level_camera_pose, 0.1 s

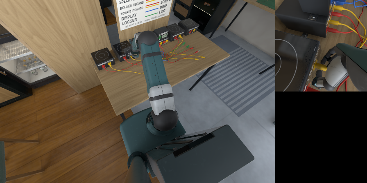R -72 752 786, -67 70 25, 73 58 35, 12, tips 17 27 106, 18 64 107, 7 44 65. Base. Head -23 62. Camera 1579, 0 88 47, 100 0 0
R482688447433570525573558535012t500500500i500500500m500500500 B500500500 E500500

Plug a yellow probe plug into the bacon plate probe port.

R482688447433570525573558535013t500499500i499502500m500499506
